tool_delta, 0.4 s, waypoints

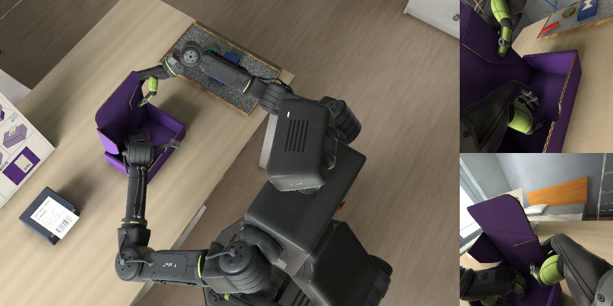R -225 1396 811, -31 57 -76, -93 -1 37, 5, tips 17 41 119, 21 59 123, 4 62 123, -13 64 122, -27 66 109. L -203 1509 705, 4 100 -1, 29 -2 -96, 21, tips 15 -29 124, 21 -65 125, 4 -65 125, -13 -65 122, -27 -68 109. Base. Camera 2306, 4 91 42, 100 -4 0

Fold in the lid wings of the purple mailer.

R501504500500500500495t500515494i499480494m500491498r500493500l500493500 L500502507498500500506t500500500i501495502m500492503r500500500l500501500 B500500500
